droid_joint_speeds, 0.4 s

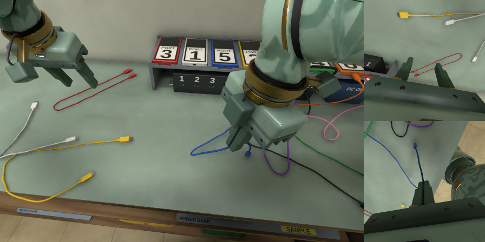R joints 108 31 -75 126 143 -117 19, 376 -74 959, -5 10 -99, -89 -46 0, 3. L joints 115 63 -84 120 126 -113 94, 503 282 971, 26 0 -97, 0 100 0, 55. Torso joints 204. Base. Head 6 52. Camera 203 8 1230, 62 6 -78, 10 -100 0

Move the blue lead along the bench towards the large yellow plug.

[-0.25, -0.39, -0.15, -0.04, -0.44, 0.11, 0.22, 1.00, -0.01, 0.00, 0.00, 0.00, -0.01, 0.00, 0.00, 0.50, 0.002, 0.000, 0.000, 0.000, 0.00, 0.00]
